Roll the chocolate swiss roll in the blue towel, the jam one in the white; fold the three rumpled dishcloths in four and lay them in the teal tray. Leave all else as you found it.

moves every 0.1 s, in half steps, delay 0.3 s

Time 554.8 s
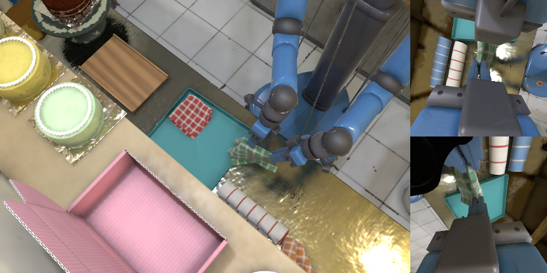C570 R527771337467591475444460427003e559741427 L544769325437577505556541572009e634748378

B500509500
B500509500
B500510500
B500511500
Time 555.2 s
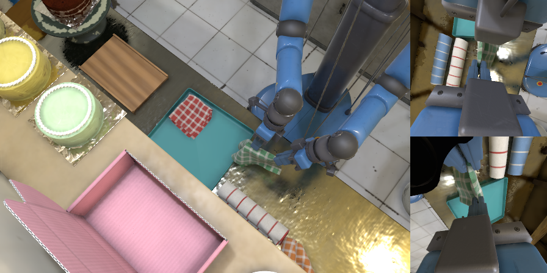C570 R530771334467591475444460427003e562741425 L547769322437577505556541572009e636748375

B500511500
B500510500
B500510500
B500510500
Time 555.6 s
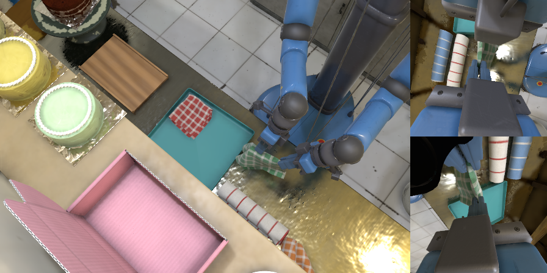C570 R533771331467591475444460427003e565741422 L550769319437577505556541572009e639748372

B500510500
B500510500
B500510500
B500509500
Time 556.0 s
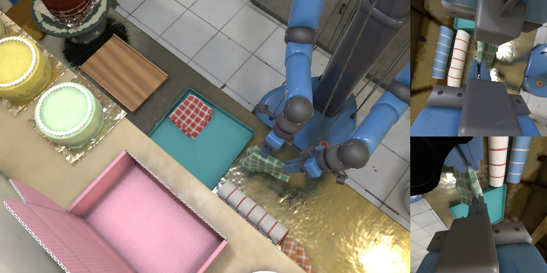C570 R536771328467591475444460427003e568741419 L553769316437577505556541572009e643748369

B500508500
B500507500
B500507500
B500506500
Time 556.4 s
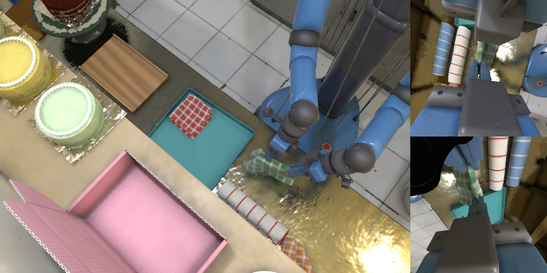C570 R540771325467591475444460427003e571741416 L557769313437577505556541572009e646748366

B500505500
B500504500
B500503500
B500502500
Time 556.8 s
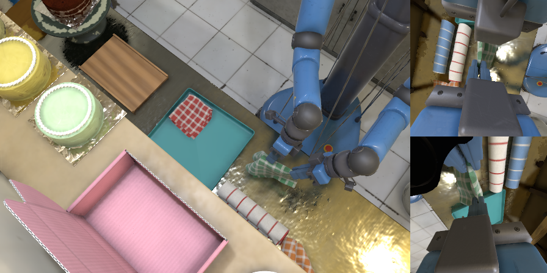C570 R542771323467591475444460427003e574741413 L559769311437577505556541572009e648748364

hold
hold
B500501500
hold
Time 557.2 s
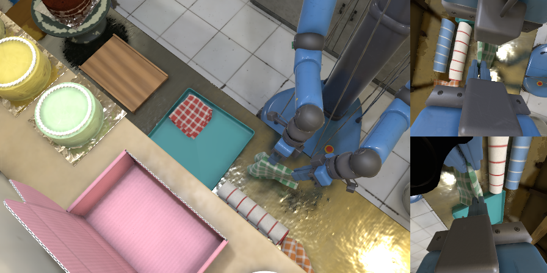C570 R543771322467591475444460427003e575741413 L559769310437577505556541572009e649748363

B500503500
B500503500
B500504500
B500504500
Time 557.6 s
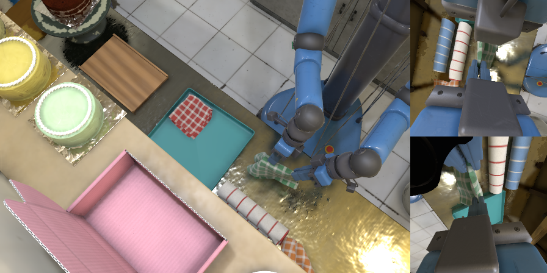C570 R543771322467591475444460427003e575741412 L560769310437577505556541572009e649748363

B500505500
B500505500
B500505500
B500505500
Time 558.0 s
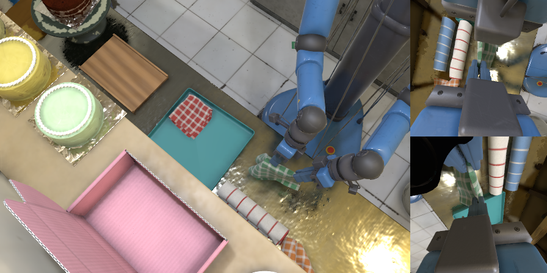C570 R544771321467591475444460427003e576741411 L561769309437577505556541572009e650748362

B500505500
B500504500
B500504500
B500504501
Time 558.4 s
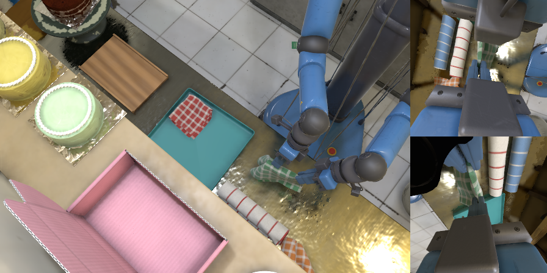C570 R546771319467591475444460427003e578741410 L563769307437577505556541572009e652748360

B500504500
B500504500
hold
B500502500
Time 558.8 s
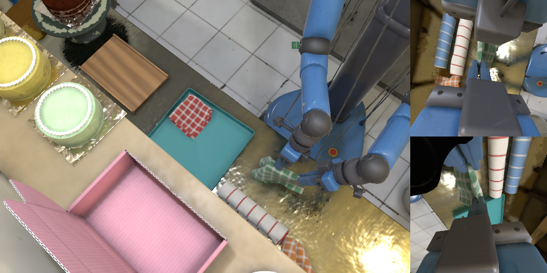C570 R547771318467591475444460427003e579741408 L564769306437577505556541572009e654748359

hold
hold
hold
hold
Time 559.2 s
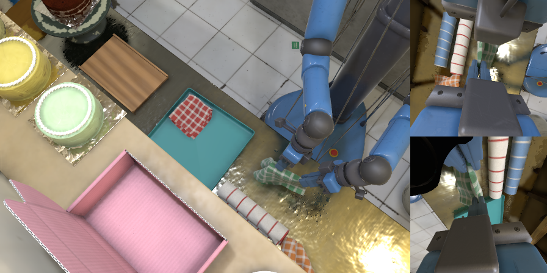C570 R548771317467591475444460427003e580741407 L565769305437577505556541572009e654748358

hold
R500498496502494498500 L502498502502494498500
R498498492504486498500 L504498502504486498500
R496496488506478496500 L504496504506478498500
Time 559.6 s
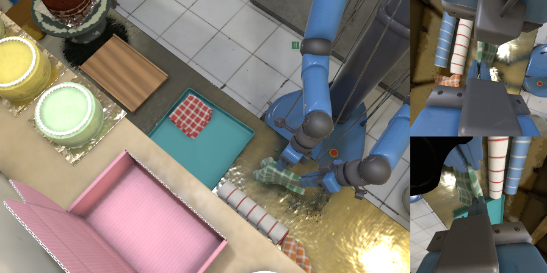C570 R548771317467591475444460427003e580741407 L565769305437577505556541572009e654748358

R496496488506474496500 L504496506506474496500
R496498486508472496500 L504498506508472496500
R498498484508472496500 L504496506508472496500
R498496484508472496500 L504498506508472498500
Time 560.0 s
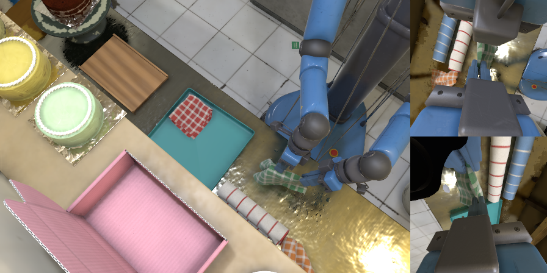C570 R547770315473593474453464420003e579741406 L565769306438578500547537580009e655748359

R498498486508472498500 L504498504508472498500
R500498486508472498500 L504498504510472498500
R500498486508472498500 L504498504508472498500
R500498484508472498500 L504498502508472498500
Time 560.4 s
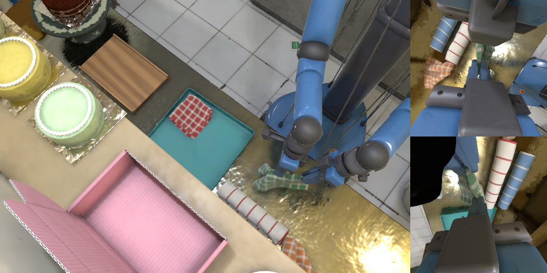C570 R547770312481595475471470409003e576738401 L566769307441580491529531590009e657748362

R500498484508472498500 L502500502508472500500
R500498486508472500500 L502500502508472500500
R502500486508472500500 L502500502508472500500
R504500486508472500500 L500500502508472500500
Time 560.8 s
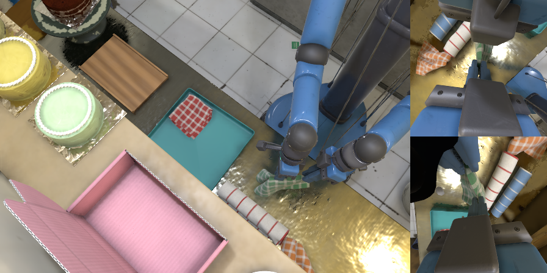C570 R547770308487597477491476403003e574736397 L567768308445582484509525596009e658748363

R504498484508470502500 L498500502508470500500
R506500482508468502500 L498500502510468502500
R506500480510468504500 L498500502510468504500
R506502482510466504500 L498502504510468504500
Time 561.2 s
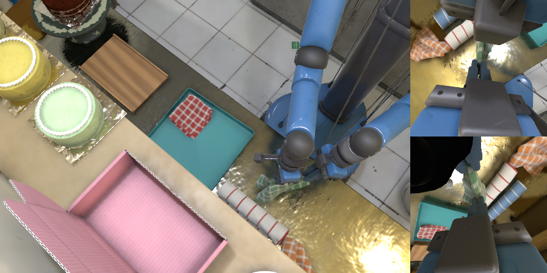C570 R547770305492598481512482402003e572732392 L567768308449583478488519597009e659748364

R506502482510466504500 L498502504510468504500
R506502482508468504500 L498502504510468506500
R506502482508470506500 L498502502508470506500
R508504486508472506500 L498504504508472504500
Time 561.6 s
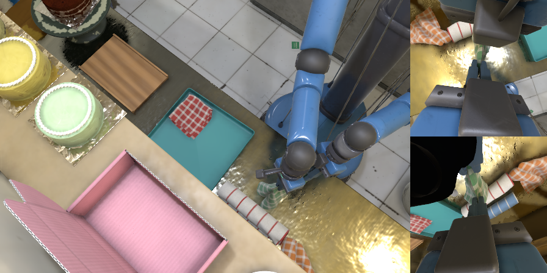C570 R548770301494599487537490408003e571727386 L567769309453584472463511592009e658748364

R508504488506476504500 L496504504508474502500
R506506490504478502500 L496506504506478502500
R504506492504482502500 L498508504504482502500
R504516496502486502500 L500516504502488502500
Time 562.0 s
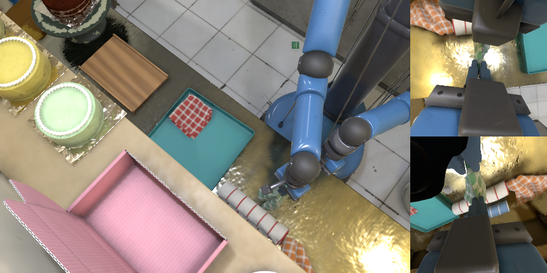C570 R550771297492599492557498418003e572723380 L566770309457584467443504582009e657748364

R506524500500490500500 L502524506500492500500
R506528504 L504528506500494500500
R504526504500498500500 L504526506500496500500
R502516502500498500500 L502514504
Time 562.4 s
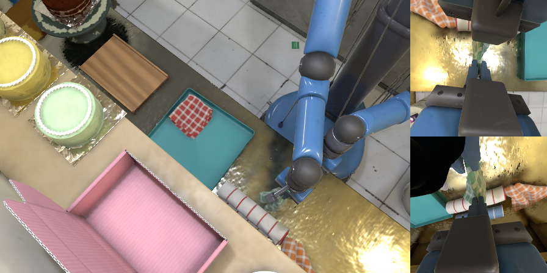C570 R551774296492599493567500426003e572721378 L566773310460584464433501575009e657748364

hold
L500500500
hold
hold
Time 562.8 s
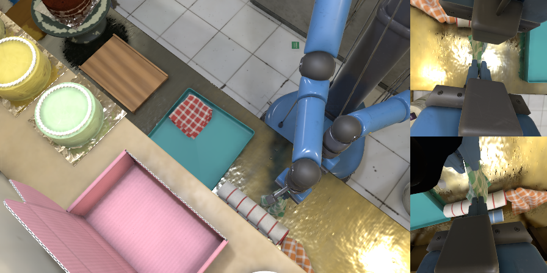C570 R551779296492599493569500427003e572722379 L566777311462584463431501573009e659748365

hold
hold
hold
hold
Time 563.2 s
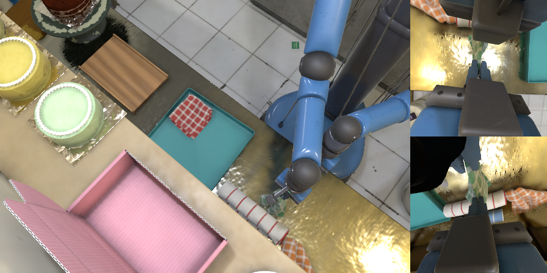C570 R551779296492599493568500427003e572722379 L566777311462584463432501573009e659748365

hold
hold
hold
R502506502 L502506502
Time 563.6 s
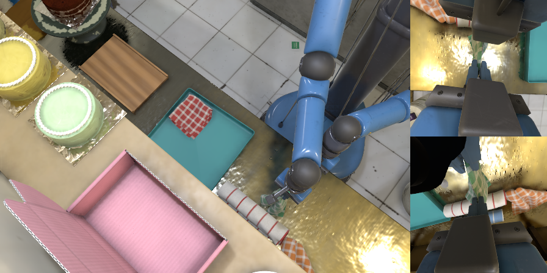C570 R551779296492599493568500427003e572722379 L566777311462584463432501573009e659748365

R504512504 L502512504
R504518504 L504518504
R504522504 L506522504
R508522502 L508524502
R512522498 L512522500
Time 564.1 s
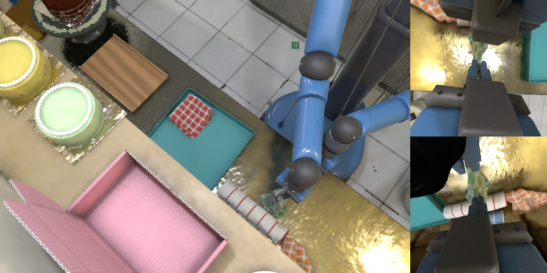C570 R552781297492599493568500427003e573722379 L566779311461584463432501573009e659748366

R516520494 L516520496
R518518492 L518520494
R514518494 L516520494
R510522500 L512522498
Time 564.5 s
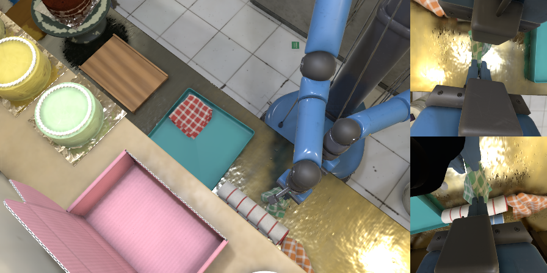C570 R554786297492599493568500427003e573722379 L569784311461584463432501573009e662749367

R508522502 L508520502
R506520502 L506518504
R504516502 L504516504
R504510502 L504512502
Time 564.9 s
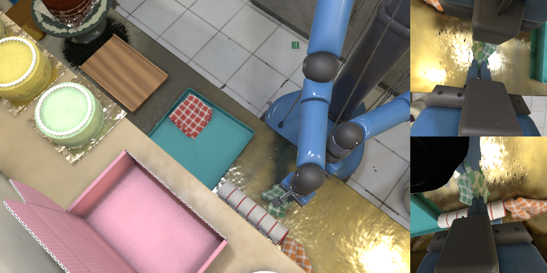C570 R557790296492599493568500427003e575722378 L572789310461585463432501573009e665749368

R502506502
L500500500
hold
hold
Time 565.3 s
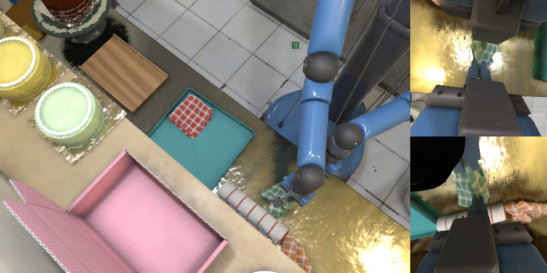C570 R558793296492599493568500427003e575722378 L572792311462585463432501573009e666749369

R500498500500500500531
hold
hold
hold
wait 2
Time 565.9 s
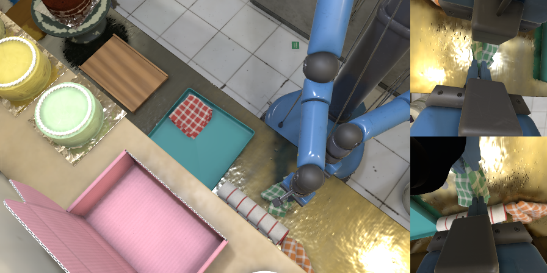C570 R558793296492599493568500427003e575722378 L572792311462584463432501573009e666749369

hold
hold
R498484504498504500500 L502500500
R496468506498508500500 L504500498
R492458508498514500500 L508502498
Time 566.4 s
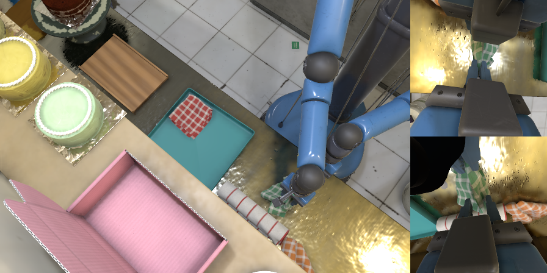C570 R558793296492599493568500427034e575722378 L572792311461584463432501573009e666749369

R490454510498520500500 L510502496
R488468514498524500500 L510502494
R488482516498526500500 L510504494
R486490520498528498500 L512506494
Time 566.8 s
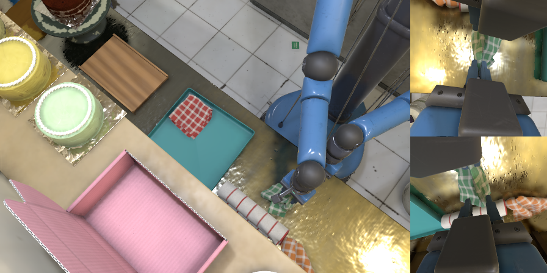C570 R557788297492599492564499423034e575724381 L573792310461585463432501573009e667749369

R486492524496530498500 L514506494
R488494528498532498500 L514506494
R490496530498534496500 L514506494
R490496532498536496500 L514508494
